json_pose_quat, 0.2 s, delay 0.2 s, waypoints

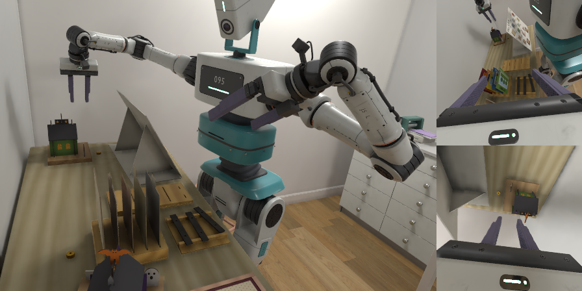R 409 -534 1079, -8 -34 -94, 97 -25 1, 43. L 323 258 1205, 9 -79 -61, -96 9 -26, 128. Base. Camera 830 729 1398, -65 -67 -36, -74 67 10
{"right": {"position": [0.409, -0.534, 1.079], "rotation": [0.113, 0.778, 0.602, -0.136], "gripper": 0.043}, "left": {"position": [0.323, 0.258, 1.205], "rotation": [0.236, 0.563, -0.698, 0.374], "gripper": 0.128}, "base": [0.000, 0.000, 0.000]}

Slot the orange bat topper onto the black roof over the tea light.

{"right": {"position": [0.388, -0.517, 1.087], "rotation": [0.107, 0.780, 0.601, -0.139], "gripper": 0.070}, "left": {"position": [0.323, 0.258, 1.204]}}
